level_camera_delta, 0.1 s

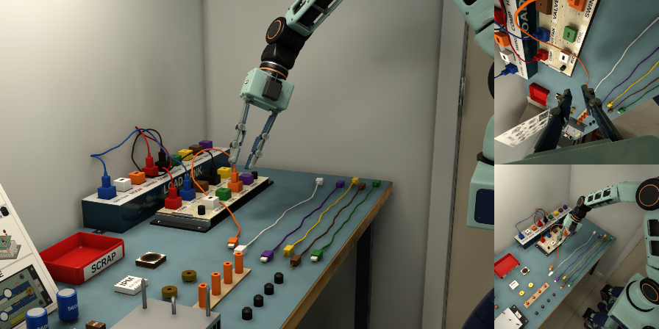R -13 334 1270, -34 86 -38, 89 42 16, 26. Base. Camera 479, 0 27 96, 100 1 0

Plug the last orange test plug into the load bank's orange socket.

R496522477480511487500 B500500500
